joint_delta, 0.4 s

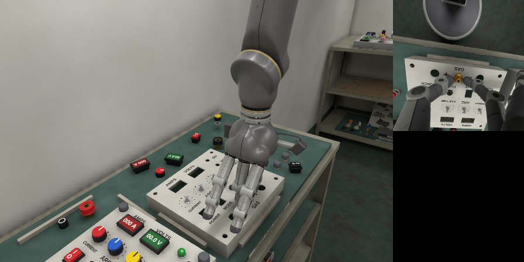R joints -9 38 3 134 8 9 -97, 415 89 87, 0 5 -100, -12 99 5, 20, tips 0 -23 176, 30 125 157, 0 20 178, -30 124 157. Torso joints 939. Base. Camera 179 510 501, 60 -65 -48, -75 -66 -5

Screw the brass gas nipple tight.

R546510558478239552211500t500501500i500500500m500500500r500500500 B500500500
